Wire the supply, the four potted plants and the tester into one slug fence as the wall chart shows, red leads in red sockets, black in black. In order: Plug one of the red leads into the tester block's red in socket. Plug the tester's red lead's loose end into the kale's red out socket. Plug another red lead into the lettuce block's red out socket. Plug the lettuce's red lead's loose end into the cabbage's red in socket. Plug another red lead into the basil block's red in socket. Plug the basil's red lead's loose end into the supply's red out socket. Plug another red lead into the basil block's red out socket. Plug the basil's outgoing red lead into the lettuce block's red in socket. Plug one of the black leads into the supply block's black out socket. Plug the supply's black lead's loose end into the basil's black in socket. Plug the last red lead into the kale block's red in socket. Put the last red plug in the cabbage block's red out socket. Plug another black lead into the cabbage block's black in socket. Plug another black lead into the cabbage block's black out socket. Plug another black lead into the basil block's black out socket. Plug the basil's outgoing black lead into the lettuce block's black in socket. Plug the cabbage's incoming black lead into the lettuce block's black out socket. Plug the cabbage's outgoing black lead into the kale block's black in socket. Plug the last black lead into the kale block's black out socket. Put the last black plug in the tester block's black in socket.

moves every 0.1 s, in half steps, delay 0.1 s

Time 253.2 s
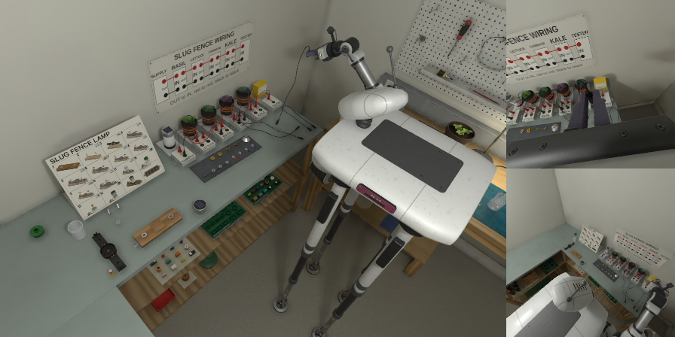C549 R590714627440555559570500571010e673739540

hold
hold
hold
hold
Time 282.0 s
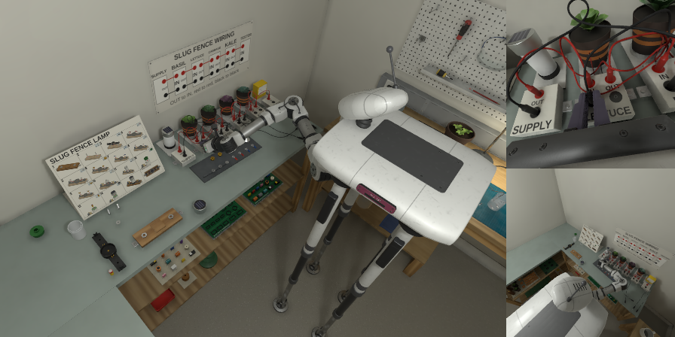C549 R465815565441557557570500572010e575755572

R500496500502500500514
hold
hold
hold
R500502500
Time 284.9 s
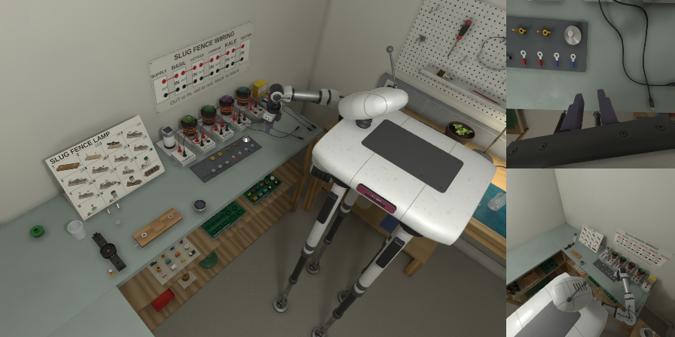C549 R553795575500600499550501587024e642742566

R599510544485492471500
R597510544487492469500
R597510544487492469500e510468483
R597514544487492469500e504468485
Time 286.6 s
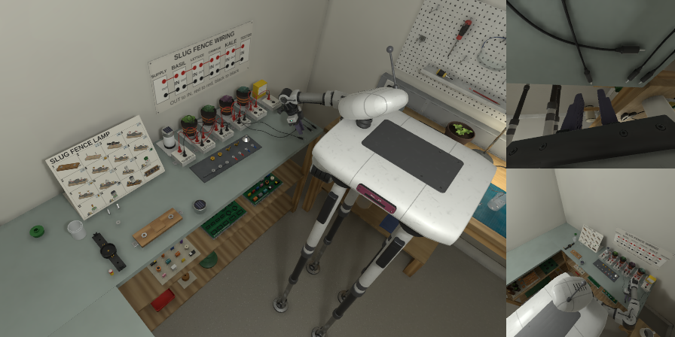C549 R600815594551584480536500593024e646739564

R500554500
R500540500
R500526500
R500512500
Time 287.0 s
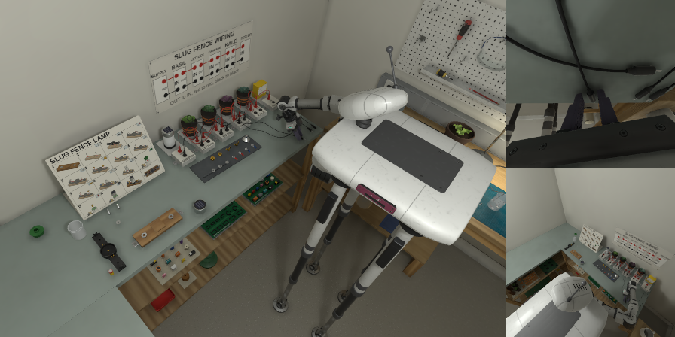C549 R600825595551584481535500594024e645745566

R500508500
R500508500500500500476
hold
hold
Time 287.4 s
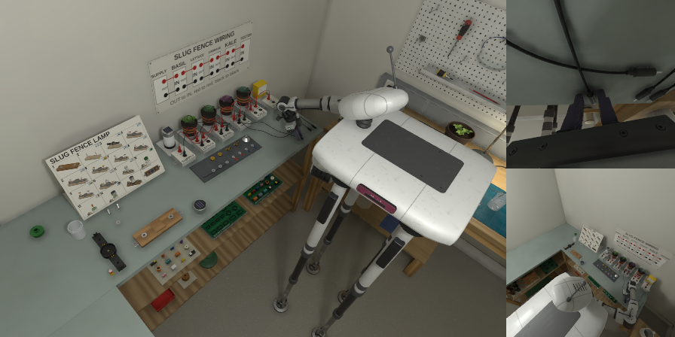C549 R600826595551584481535500594024e644745566

hold
hold
hold
R500500500
R498486500
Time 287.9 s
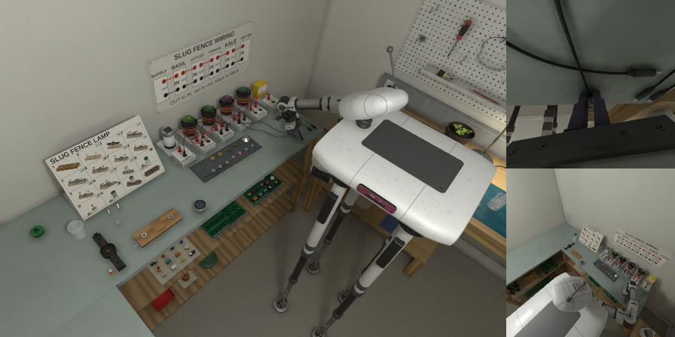C549 R600826595551584481535500594010e644745566

R494458503500500504500
R490426505503502510500
R487406505506506515500
R481400508506506521500
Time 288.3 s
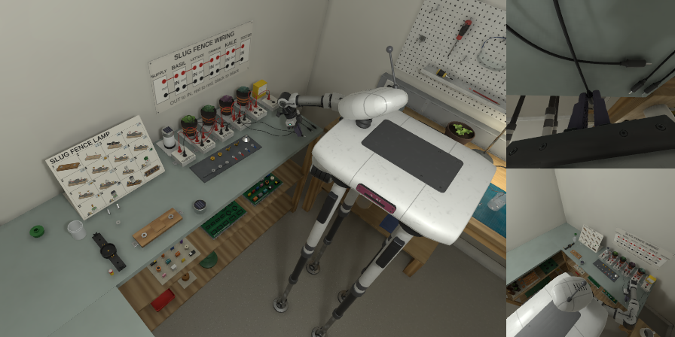C549 R598817595548586482535500594010e646741564

R469402511509506523500
R455406515509508523500
R442416518509508523500
R428430522509508523500
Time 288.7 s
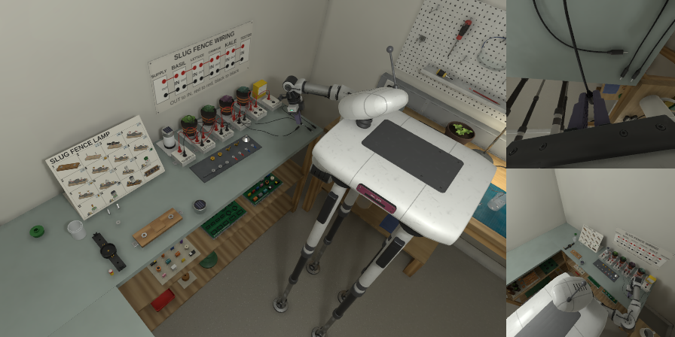C549 R592797597533593486540500592010e649732559

R418442523511506523500
R412452524511506523500
R410456526511506523500
R408456526513508523500
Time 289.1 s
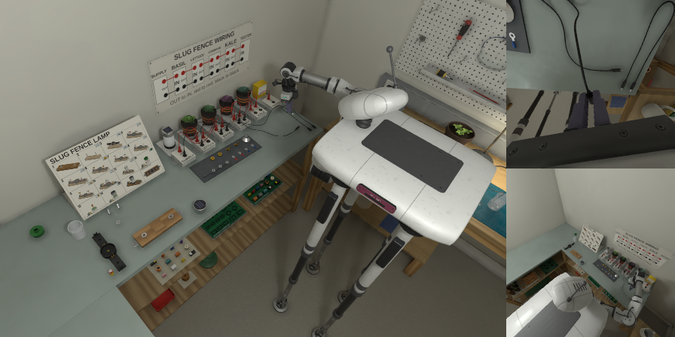C549 R576784602516598491544501590010e643729561

R408456526513508523500
R408456526513506525500e462502516
R408456526513506525500e460522524
R408456526515508523500e456520523
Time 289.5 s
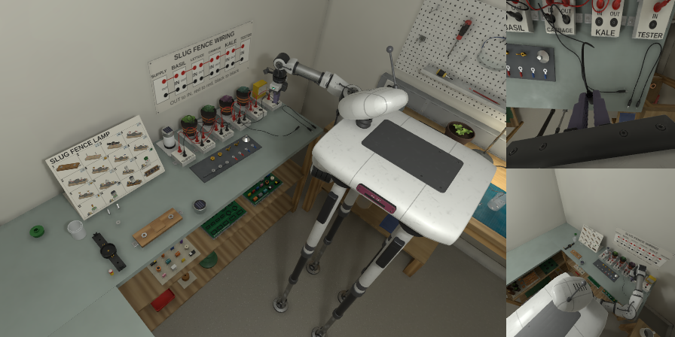C549 R556774608500600500549501587010e634728564

R408458522513508523500e454508517
R407460516515506523500e455500513
R404470504515506523500e458518517
R402480488515508523500e462522516
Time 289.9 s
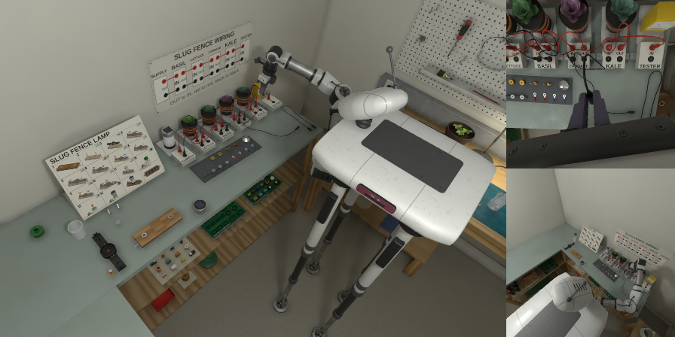C549 R537765613484598510553500585010e624731569

R404494470515508523500
R410506453515506523500
R417516443515506523500
R421522438514506521500
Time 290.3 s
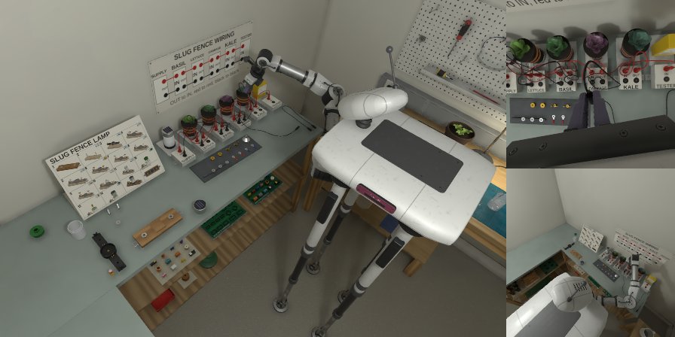C549 R517763608470593521557500582010e618734571

R422524434514506521500
R424526432514506521500
R426526432515506523500e470506505
R424526434516506520500e453528513
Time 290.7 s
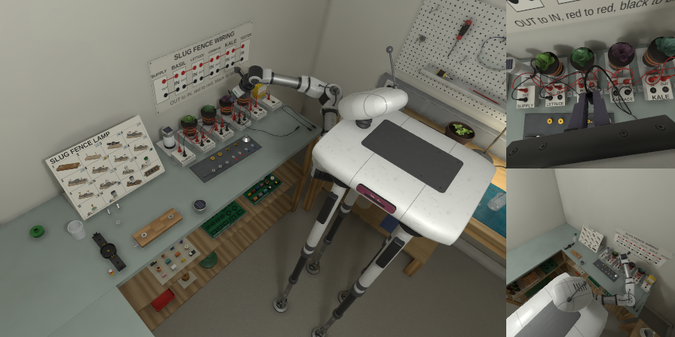C549 R500768595458584533561500579010e614733571

R424526434516508520500e443534514
R424532434516508520500e436520507
R433544439516506520500
R442560448516506520500
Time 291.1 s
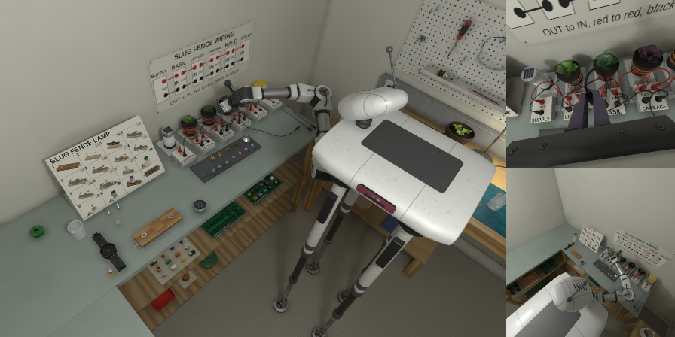C549 R484774581448573545565500576010e602738574

R456578463516508520500
R473594477516508518500e458540505
R489598487514504515500e472542505
R497596494509502509500e481548506
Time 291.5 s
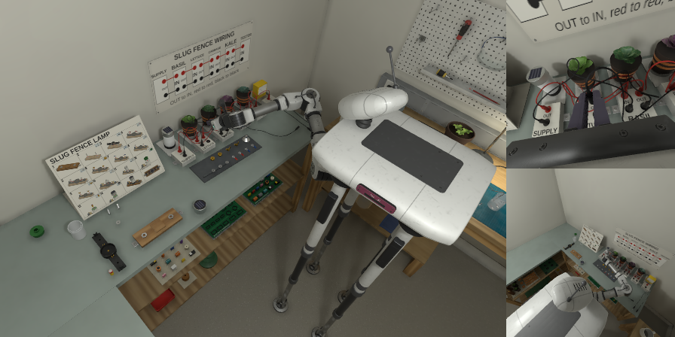C549 R474790573442559556569500572010e591745574

R500582498505502506500
R500560500
R502534500500500500500
hold
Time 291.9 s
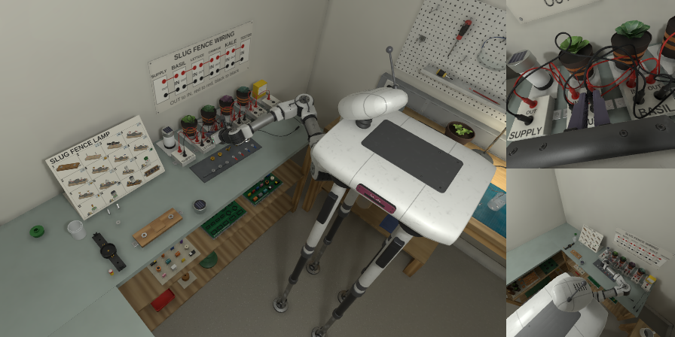C549 R473807572440553559570500571010e588755576

hold
hold
hold
hold
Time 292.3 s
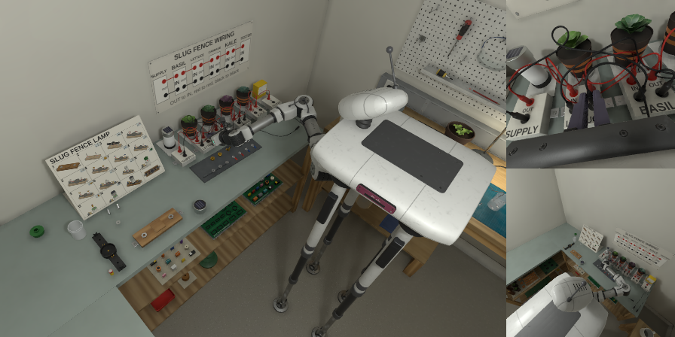C549 R474809572440554559570500571010e588756576

hold
hold
hold
hold
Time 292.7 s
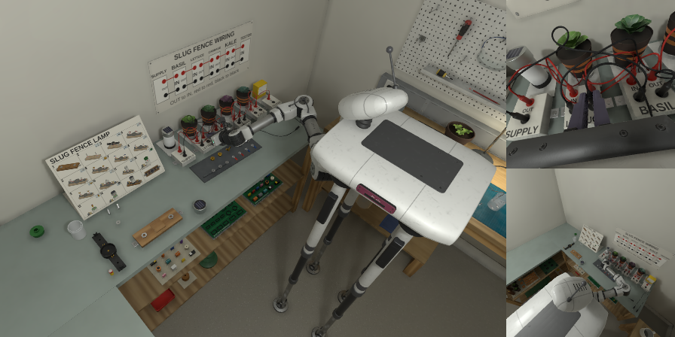C549 R474809572440554559570500571010e588756576

R496506500498500498500
R492510501496500496500
R494512501
R498512500498500498500
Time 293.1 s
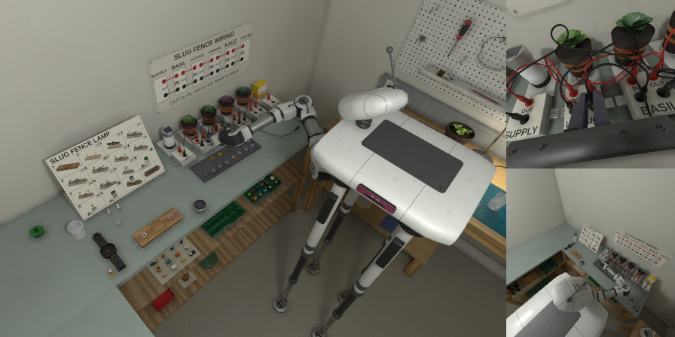C549 R473810572440555558570500571010e587756576

R500512500
R500512500
R500512500
R500512500
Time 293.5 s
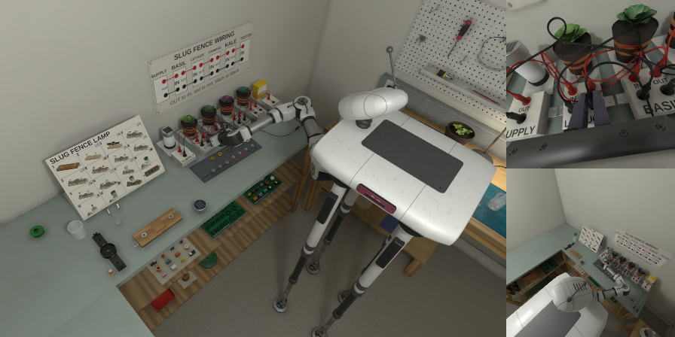C549 R473812572441556558570501571010e587757576

R500512500
R500514500
hold
hold
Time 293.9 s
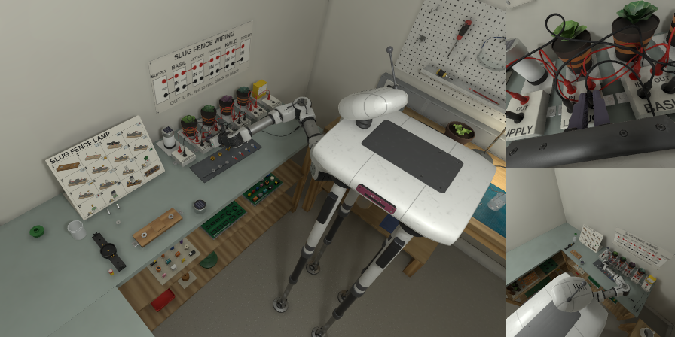C549 R473813572441556558570501571010e587759576

R498516500
R500524500e494504499
R500528500
R498530500
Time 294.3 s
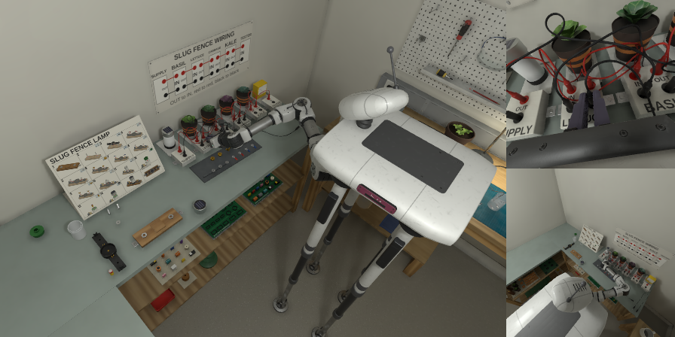C549 R473814572440555559570501571010e586759576

R498528500
R498520500
R498512502
R500502502
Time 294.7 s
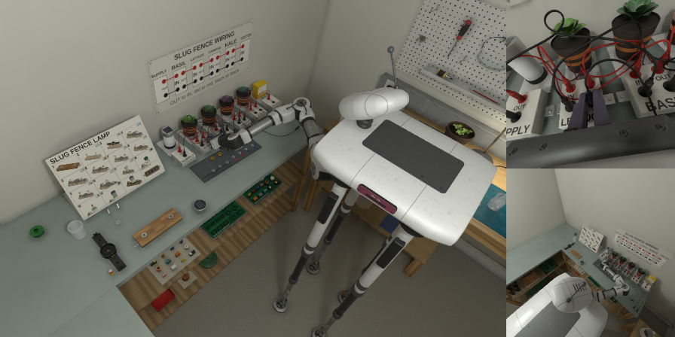C549 R473815572440554559570500571010e586759576

R500498500
hold
R500496500
hold
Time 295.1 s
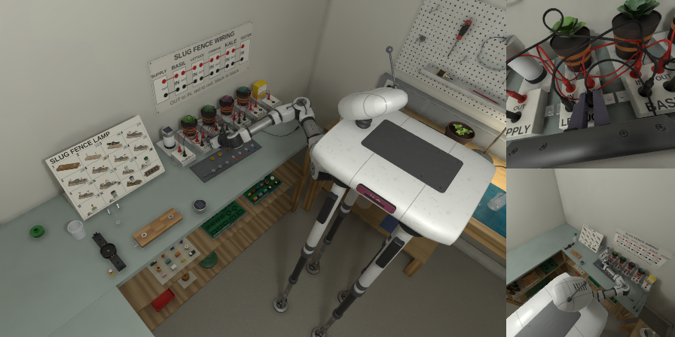C549 R473815572441556558570500571010e586759576

hold
R500496500500500500514
hold
hold
hold
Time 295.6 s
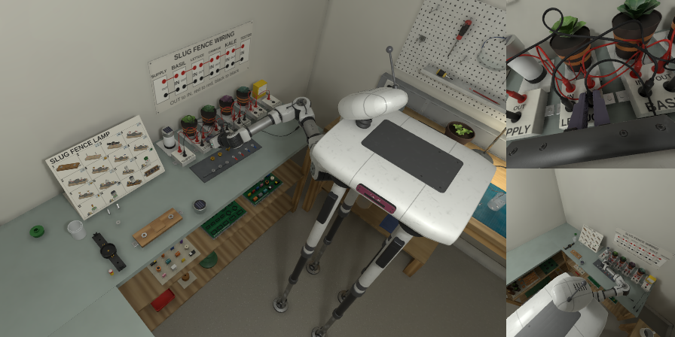C549 R473815572441557558570500571011e586759576

hold
hold
R504500496
R511492489
R524478479
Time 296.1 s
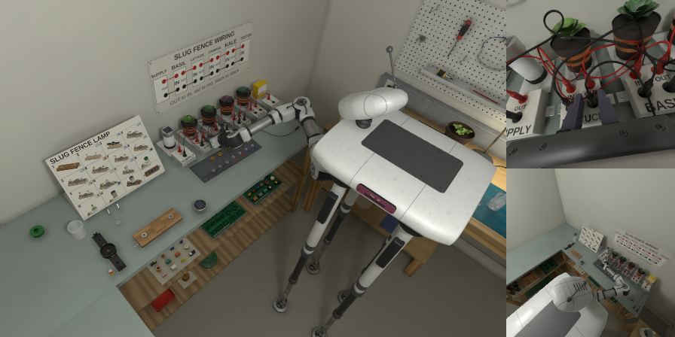C549 R473814572441556558570501571024e586758576

R537464466500496498500
R544454459495490492500e536452500
R546448457488482485500
R546442457486474481500
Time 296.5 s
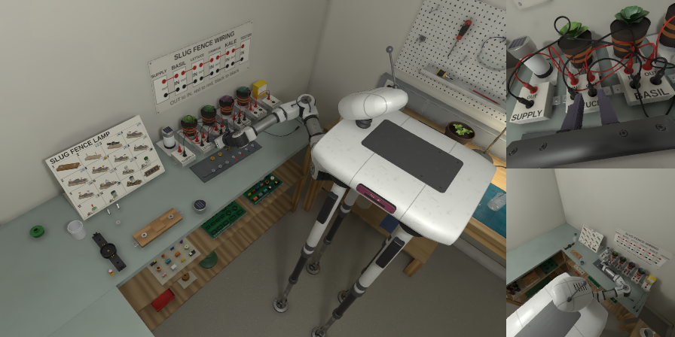C549 R480807565440558555568500574024e591753576

R546440459484472480500
R551444470485472477500
R563452489485470475500
R571466508487470475500
